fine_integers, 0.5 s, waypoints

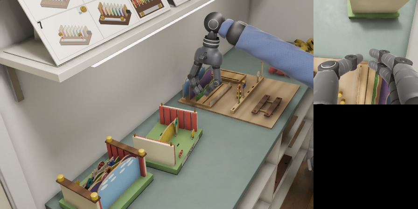R 684 -795 940, 20 9 -98, 72 -69 9, 12, tips 0 -18 177, 15 17 178, -15 17 178. Base. Camera 1037 319 1595, -12 -84 -52, -98 19 -7
68370,-79501,93999,28654,12410,3413,1192,0,-1776,17677,1517,1655,17815,-1517,1676,17816,0,0,0

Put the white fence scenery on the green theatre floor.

55764,-90797,89568,28348,11368,603,1192,0,-1784,17674,1517,1602,17815,-1517,1707,17821,-11,-4,-1
